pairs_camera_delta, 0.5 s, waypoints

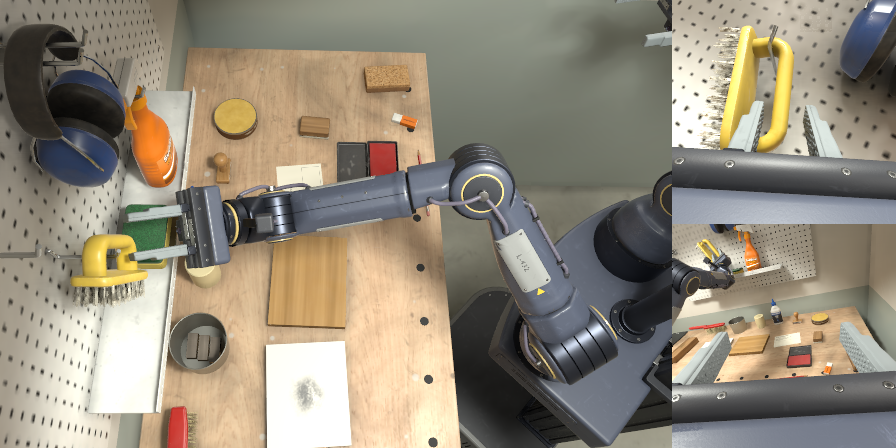R 547 -375 1049, -99 15 -4, -15 -84 52, 110. L -260 16 755, -74 12 -66, -15 -99 -2, 40. Camera 1188, 4 -41 -91

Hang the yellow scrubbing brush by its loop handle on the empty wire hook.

R: position x=+0 y=+0 z=+0 rotation rx=+0.0 ry=+0.0 rz=+0.0 | L: position x=+98 y=-5 z=+35 rotation rx=+0.0 ry=-0.1 rz=-0.2 grip=+70
